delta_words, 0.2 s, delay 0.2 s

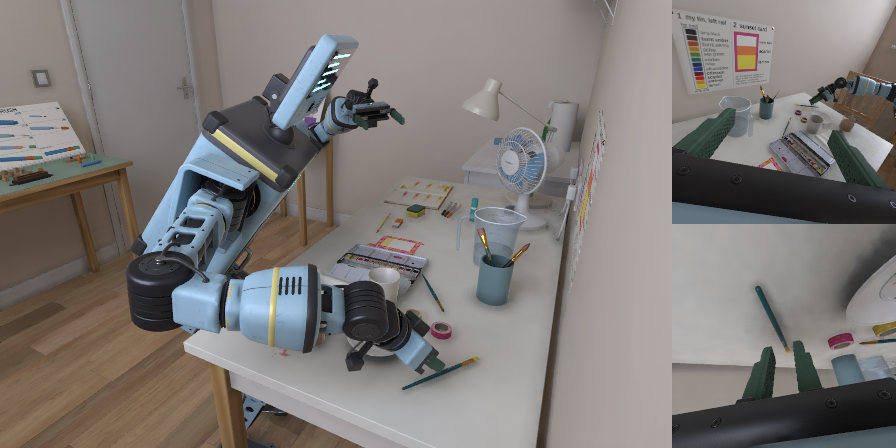R 169 531 618, 62 72 31, -45 0 90, 22. L 143 231 1323, 33 19 -92, -94 6 -33, 110. Base. Camera 573, 0 39 92, 100 1 0

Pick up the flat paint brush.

R right 24 down 23 away 8 tipaway 0 close 1 L right 0 B500500500
